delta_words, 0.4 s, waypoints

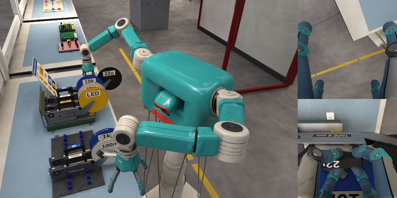R -391 825 1416, 2 100 -1, 90 -2 -43, 22, tips 0 -18 122, 19 0 123, 0 17 122, -17 0 123. L -55 676 507, 0 100 0, -64 0 77, 126, tips 0 73 123, 73 0 123, 0 -73 123, -73 0 123. Base. Camera 1848, 1 57 82, 100 -2 0

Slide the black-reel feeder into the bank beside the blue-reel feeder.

R left 87 down 2 near 32 tipleft 1 close 14t500524485i466498475m501468476r534498474 L down 1 B500500500
